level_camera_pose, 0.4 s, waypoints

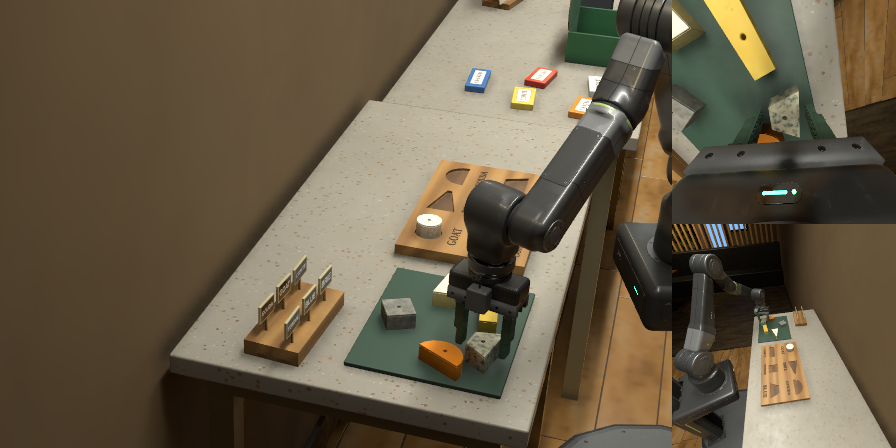R 248 954 1401, 0 100 0, 85 0 -52, 61. Base. Camera 991, 1 48 88, 100 -3 0
R562738600500600500585500448061 B500500500

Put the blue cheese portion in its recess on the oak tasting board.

R562740600500600500585500448061
